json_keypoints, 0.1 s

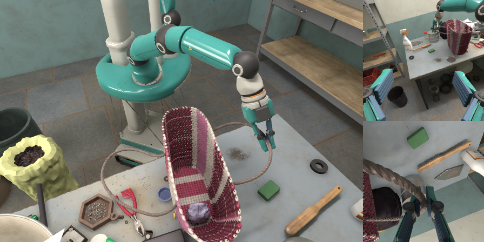R 658 -552 245, 48 -28 -83, 81 51 29, 9. L 371 81 420, 52 -83 -21, -85 -48 -23, 96. Camera 576 -1022 766, -25 65 -72, 94 35 -1
{"right": {"points": [601.0, -518.8, 344.9, 646.6, -559.9, 240.7, 670.0, -545.1, 249.2]}, "left": {"points": [308.8, 180.5, 445.1, 322.3, 53.5, 406.7, 420.6, 108.9, 433.7]}}

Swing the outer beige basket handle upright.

{"right": {"points": [580.9, -528.1, 387.4, 625.5, -574.4, 284.6, 653.1, -557.2, 294.5]}, "left": {"points": [308.4, 180.4, 445.2, 322.0, 53.5, 406.8, 420.3, 108.9, 433.8]}}
